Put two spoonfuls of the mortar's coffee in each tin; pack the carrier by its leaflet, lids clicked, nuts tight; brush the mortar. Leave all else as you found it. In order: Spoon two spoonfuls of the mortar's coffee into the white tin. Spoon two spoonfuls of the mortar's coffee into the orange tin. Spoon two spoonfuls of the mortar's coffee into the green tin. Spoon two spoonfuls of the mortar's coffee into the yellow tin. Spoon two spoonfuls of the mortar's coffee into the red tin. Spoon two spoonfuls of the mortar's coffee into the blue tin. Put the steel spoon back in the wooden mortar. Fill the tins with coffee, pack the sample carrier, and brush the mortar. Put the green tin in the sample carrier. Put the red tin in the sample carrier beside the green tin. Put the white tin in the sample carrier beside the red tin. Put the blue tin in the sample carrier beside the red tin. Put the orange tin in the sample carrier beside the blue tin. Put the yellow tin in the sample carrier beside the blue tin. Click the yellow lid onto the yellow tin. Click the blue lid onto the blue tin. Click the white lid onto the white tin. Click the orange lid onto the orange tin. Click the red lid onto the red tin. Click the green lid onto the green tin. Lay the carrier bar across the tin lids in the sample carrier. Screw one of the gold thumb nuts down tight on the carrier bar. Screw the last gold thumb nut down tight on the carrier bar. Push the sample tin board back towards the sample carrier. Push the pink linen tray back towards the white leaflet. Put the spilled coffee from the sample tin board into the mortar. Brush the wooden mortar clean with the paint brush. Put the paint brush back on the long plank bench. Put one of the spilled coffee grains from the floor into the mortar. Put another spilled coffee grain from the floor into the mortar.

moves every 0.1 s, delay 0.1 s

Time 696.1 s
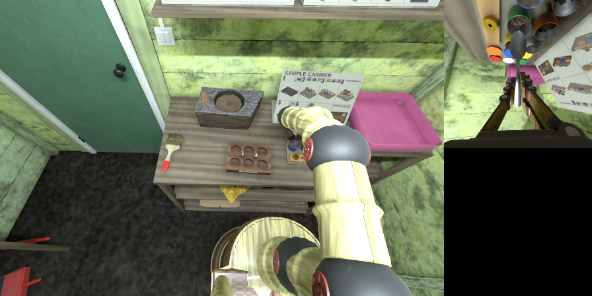C560 R628688379582556514481504598010e559581288 E502560

R484486492491489507500
R473497489485483511500
R466507486481479514500
R463513485479476516500
R463514485479475517500
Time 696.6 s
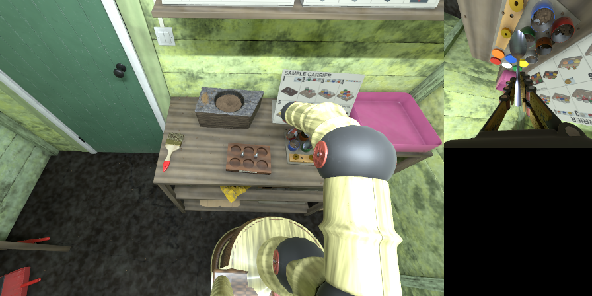C560 R615686374566573519452520585010e558568280 E502560

R463514485479476517500
R462514485479476517500
R462513484479476517500
R462513484479475517500
R462513484478475517500
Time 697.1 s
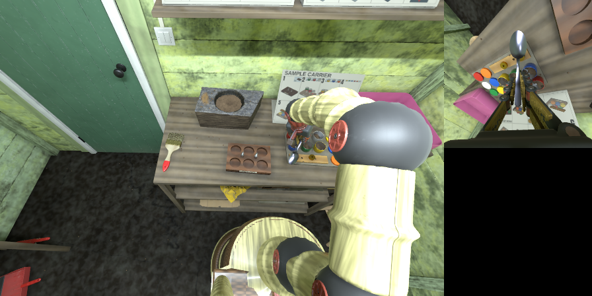C560 R595694366533594509414526544010e559557285 E502560

R462514484478476517500
R462514483479476517500
R465512484481477516500
R473508487485482513500
R482505491490489509500
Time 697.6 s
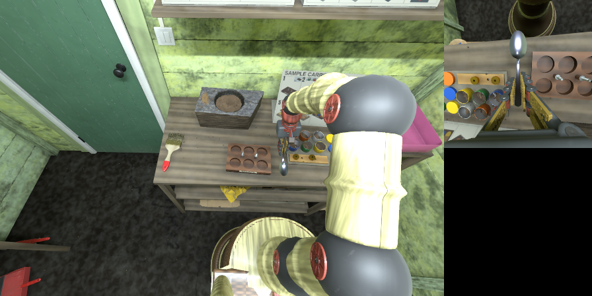C560 R575701358507598481400506496010e559560298 E502560

R492502495495495505500
R498500498498498502500
hold
hold
hold
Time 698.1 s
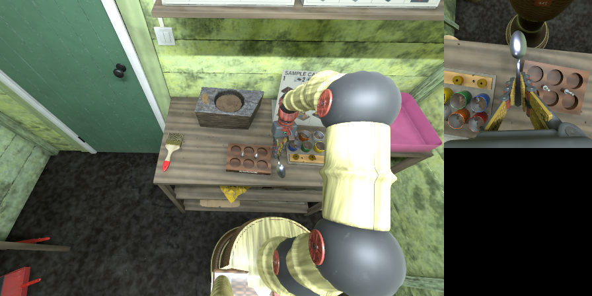C560 R572702356503597474401500488010e560561300 E502560

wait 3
R493497501503499500500
R483494504507498501500
R468488509513496503500
R455484513519494505500
R447481515522492506500
